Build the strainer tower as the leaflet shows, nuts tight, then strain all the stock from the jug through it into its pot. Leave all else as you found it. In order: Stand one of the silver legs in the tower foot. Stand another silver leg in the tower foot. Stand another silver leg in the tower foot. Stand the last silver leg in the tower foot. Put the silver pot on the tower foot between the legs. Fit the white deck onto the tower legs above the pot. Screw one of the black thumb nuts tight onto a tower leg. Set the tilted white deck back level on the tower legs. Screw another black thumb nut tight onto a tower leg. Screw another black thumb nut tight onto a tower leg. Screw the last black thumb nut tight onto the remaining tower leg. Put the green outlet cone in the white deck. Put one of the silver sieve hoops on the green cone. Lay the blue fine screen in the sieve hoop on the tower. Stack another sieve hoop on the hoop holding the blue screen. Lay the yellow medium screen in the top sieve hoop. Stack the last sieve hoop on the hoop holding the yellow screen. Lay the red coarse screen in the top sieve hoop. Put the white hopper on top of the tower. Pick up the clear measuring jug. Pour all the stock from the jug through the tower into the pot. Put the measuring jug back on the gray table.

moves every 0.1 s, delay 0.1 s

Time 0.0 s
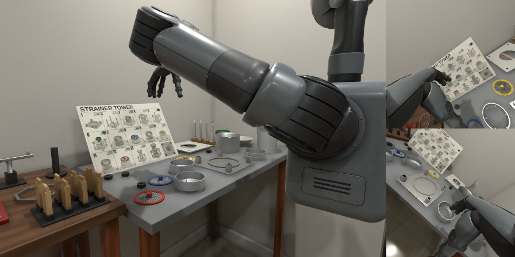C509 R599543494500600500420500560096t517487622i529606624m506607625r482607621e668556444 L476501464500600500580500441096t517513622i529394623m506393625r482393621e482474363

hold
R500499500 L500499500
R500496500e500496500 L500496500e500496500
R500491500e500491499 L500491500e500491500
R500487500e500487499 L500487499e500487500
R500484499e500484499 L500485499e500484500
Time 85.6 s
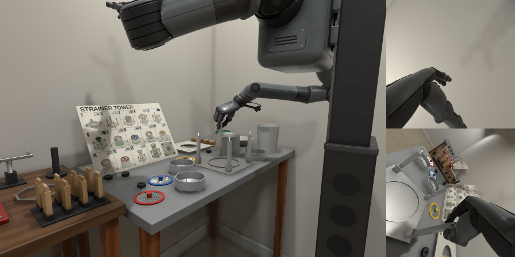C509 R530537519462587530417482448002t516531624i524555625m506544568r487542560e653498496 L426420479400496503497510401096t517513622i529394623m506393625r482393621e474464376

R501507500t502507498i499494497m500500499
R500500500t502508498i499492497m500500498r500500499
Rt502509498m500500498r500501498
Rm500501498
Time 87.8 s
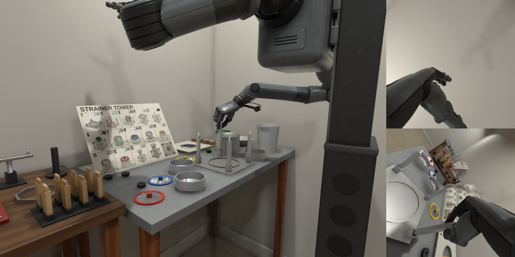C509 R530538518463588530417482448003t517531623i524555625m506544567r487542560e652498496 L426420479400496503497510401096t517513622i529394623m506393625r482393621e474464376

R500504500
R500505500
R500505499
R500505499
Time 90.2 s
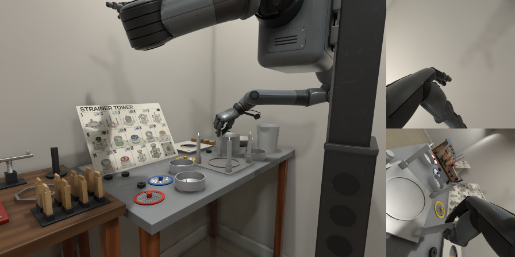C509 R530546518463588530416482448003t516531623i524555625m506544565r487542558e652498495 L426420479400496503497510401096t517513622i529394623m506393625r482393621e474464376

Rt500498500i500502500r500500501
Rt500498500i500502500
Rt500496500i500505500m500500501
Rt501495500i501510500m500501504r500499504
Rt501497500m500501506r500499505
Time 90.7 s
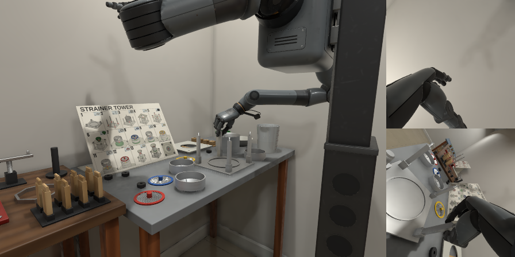C509 R530546518463588530416482448007t516528623i524558625m506544565r487542559e652498495 L426420479400496503497510401096t517513622i529394623m506393625r482393621e474464376

Rt501500500m500501507r500499505
R500500500t500501500m500500506r500500504
R500496500m500500506r500500503
R500489501m500500506
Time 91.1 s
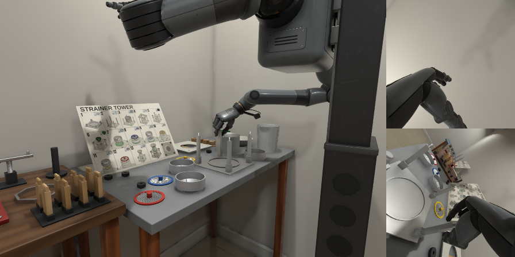C509 R530546518462587530417482448014t517525623i525567625m506545571r487540565e652498495 L426419479400496503497510401096t517513622i529394623m506393625r482393621e474464376

R500482501m500499505
R500478500m500499500
R500480500
R500484500
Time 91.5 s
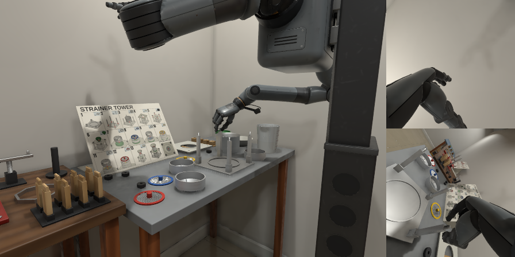C509 R530539518463588530416482448014t517525623i525567625m506544578r487541566e653497497 L426420479400496503497510401096t517513622i529394623m506393625r482393621e474464376

R499490500m500500499
R499496500
hold
hold
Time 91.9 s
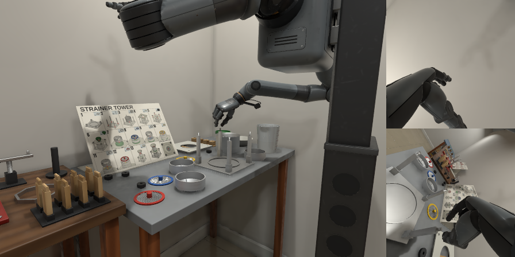C509 R530534518463588530417482448014t517525623i525567625m506544575r487541566e653497498 L426420479400496503497510401096t517513622i529394623m506393625r482393621e474464376

hold
hold
Ri500501500
Rt500493502i501509502m500500508
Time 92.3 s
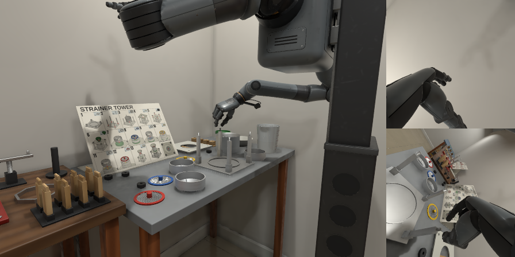C509 R530534518463588530417482448014t517525623i525567625m506544575r487541566e653497498 L426420479400496503497510401096t517513622i529394623m506393625r482393621e474464376

Rt500480502i502520502m500506526
Rt500469500i503531500m500532545
Rt500469497i503530497m500554539
Rm500551521
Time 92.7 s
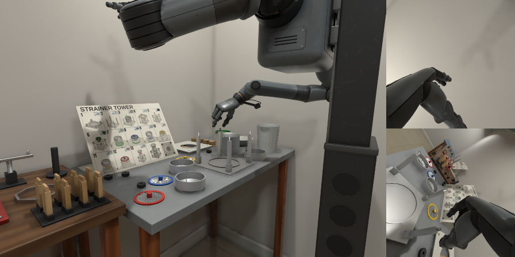C509 R530534518463588530417482448045t517508626i527587627m506550603r487541566e653497498 L426420479400496503497510401096t517513622i529394623m506393625r482393621e474464376

Rm500535504
Rm500517500
hold
hold
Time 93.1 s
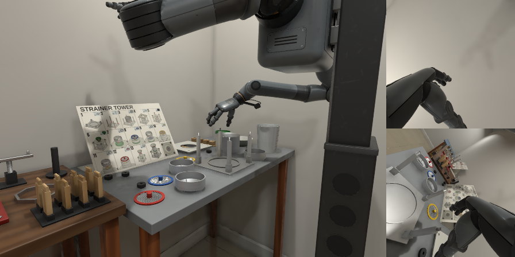C509 R530534518463588530417482448096t517488622i529604624m506604624r487541566e653497497 L426420479400496503497510401096t517513622i529394623m506393625r482393621e474464376

hold
R499498505500501496500t500508502i500498501m500497500
R497497510499503493500t500514502i499492501m500491500
R496500516498504489500t500516501i499489500m500488500e480508513
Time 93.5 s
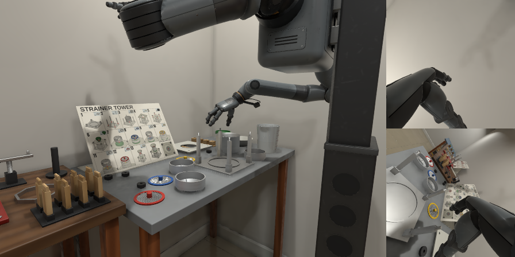C509 R529534520466589531415486449096t517491623i529603625m506606625r487541566e652497498 L426419479400496503497510401096t517513622i529394623m506393625r482393621e474464376

R496504520497504486500t500512500i499489500m500488500
R496506522496505485500t500510499i499491499m500488500
R496507524496506485500t500511500i499489500m500488500
R497508524496506484500t500514500i499489500m500488500
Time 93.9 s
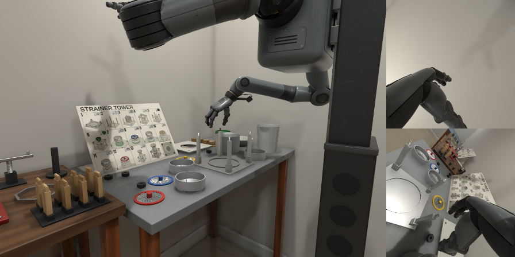C509 R528536528487595528411501455065t517508623i527588625m506590625r487541566e642500506 L426420479400496503497510401096t517513622i529394623m506393625r482393621e474464376

R498509524496505484500t500513500i499488500m500488500
R499509524495505485500i499488500m500488500
R499509523495505485500t500502500i500495500m500495500
R500509521495505486500t500501500i500496500m500495500
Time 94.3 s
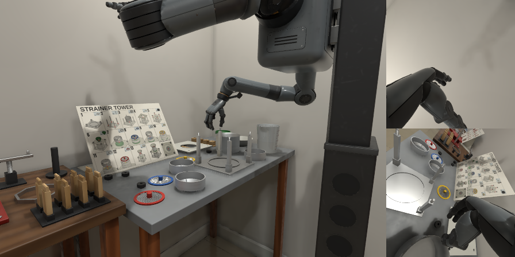C509 R528541539513597521410520461037t517521623i526574625m506575625r487541566e629500517 L426420479400496503497510401096t517513622i529394623m506393625r482393621e474464376

R501508518496504488500m500499500
R501506514497503491500t500505499i500496499m500496499r500500498
R501504509498503494500t500500499i500499500m500499500r500500501
R501502505499502497500t500504500i500497500m500497500r500500499
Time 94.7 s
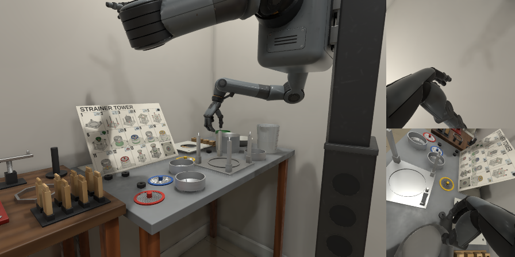C509 R529544546530594514412533465032t517523623i526571624m506572624r487541566e620498523 L426420479400496503497510401096t517513622i529394623m506393625r482393621e474464376

Rt500499500i500501500m500499500r500500501
Rt500499501
hold
Rm500501500
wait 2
R500511500
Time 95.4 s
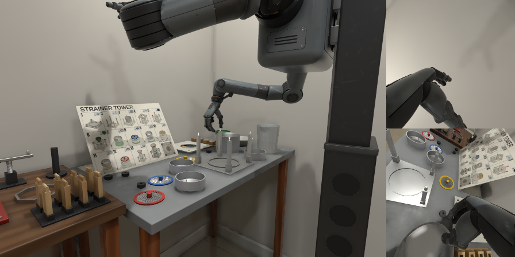C509 R529544546531594513413534465033t517522624i526571624m506571624r487541566e618498524 L426420479400496503497510401096t517513622i529394623m506393625r482393621e474464376

R500522500499499499500
R500526500
R500523500500500500500
R500520500
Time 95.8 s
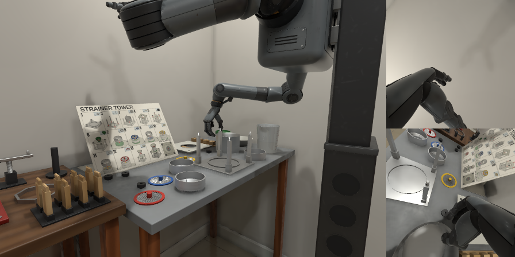C509 R529552546532594512413535464033t517522624i526571624m506571624r487541566e617499523 L426420479400496503497510401096t517513622i529394623m506393625r482393621e474464376

R501518500
R501510500
R500503499
hold
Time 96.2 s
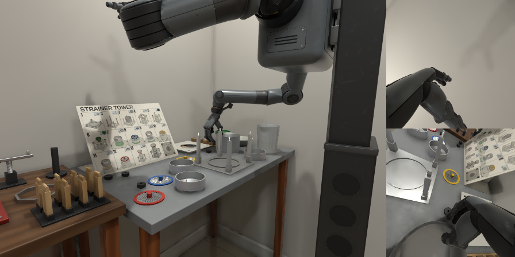C509 R529559547532594512413535465033t517522624i526571624m506571624r487541566e617500522 L426420479400496503497510401096t517513622i529394623m506393625r482393621e474464376

R500500500
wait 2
Rt500506500i500496500m500495500
hold
Rt500506500
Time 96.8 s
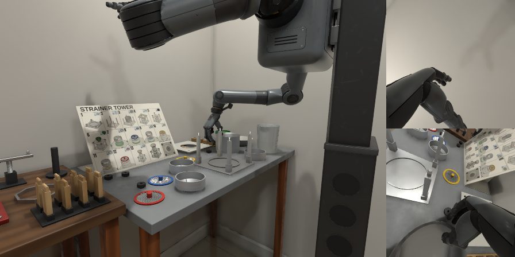C509 R529559546532594513413534465028t517525624i526569624m506569624r487541566e617500522 L426420479400496503497510401096t517513622i529394623m506393625r482393621e474464376

Rt500505500i500496500m500495500
Rt500505500i500496500
Rt500505500i500496500m500495500
Rt500505500i500496500m500495500
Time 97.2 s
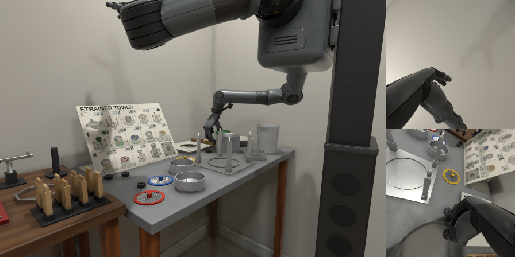C509 R529559547532594513413534465016t517531624i525565624m506564624r487541566e617500522 L426420479400496503497510401096t517513622i529394623m506393625r482393621e474464376

Rt500505500i500496500m500495500
Rt500500499i500496500m500495500
Rt500499499i500496500m500495500
Ri500496500m500495500
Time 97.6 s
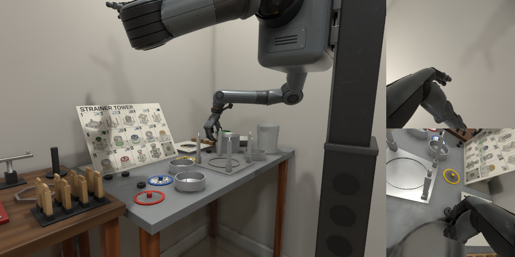C509 R529559547532594513413534465009t517533624i525560624m506558625r487541566e617500522 L426420479400496503497510401096t517513622i529394623m506393625r482393621e474464376

Ri500496500m500495500
Ri500496500m500496500
Ri500495500
Ri500495500
